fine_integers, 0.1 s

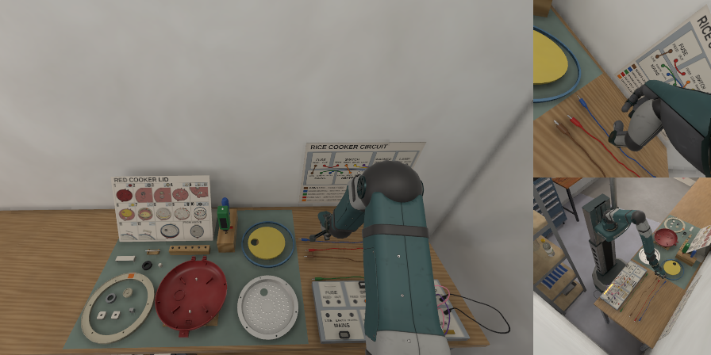R 637 15 144, 8 -13 -99, 98 18 6, 12, tips 17 28 107, 17 66 108, 6 44 74. Base. Camera 23 182 959, 74 8 -66, 10 -99 0
63727,1484,14435,19189,23021,-715,1195,1739,2808,10654,1728,6630,10798,578,4376,7429,0,0,0

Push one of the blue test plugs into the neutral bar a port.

66386,3502,9909,20400,22993,-248,1167,1741,2800,10655,1715,6669,10753,568,4402,7450,-7,0,-2
